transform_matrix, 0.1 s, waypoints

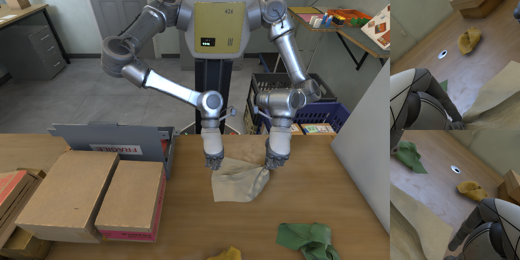R 650 -16 78, 1 0 -100, 100 9 1, 2, tips 16 37 133, 18 63 136, 7 47 80, -11 43 71. L 660 170 96, 1 0 -100, -99 12 -1, 0, tips 17 -43 133, 18 -58 134, 7 -49 68, -11 -47 60. Base. Camera 1099 -71 682, -72 -3 -69, -3 100 -1
right matrix: -0.088 0.996 0.007 0.650 0.996 0.088 0.001 -0.016 0.001 0.007 -1.000 0.078; gripper: 0.002; thumb: 0.016 0.037 0.133; index: 0.018 0.063 0.136; middle: 0.007 0.047 0.080; ring: -0.011 0.043 0.071
left matrix: -0.121 -0.993 0.008 0.660 -0.993 0.121 -0.002 0.170 0.001 -0.009 -1.000 0.096; gripper: 0.000; thumb: 0.017 -0.043 0.133; index: 0.018 -0.058 0.134; middle: 0.007 -0.049 0.068; ring: -0.011 -0.047 0.060
base: 0.000 0.000 0.000

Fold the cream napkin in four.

right matrix: -0.085 0.996 0.007 0.650 0.996 0.085 0.001 -0.011 0.000 0.007 -1.000 0.069; gripper: 0.007; thumb: 0.015 0.033 0.134; index: 0.017 0.068 0.136
left thumb: 0.017 -0.052 0.130; index: 0.019 -0.051 0.131; middle: 0.007 -0.048 0.068
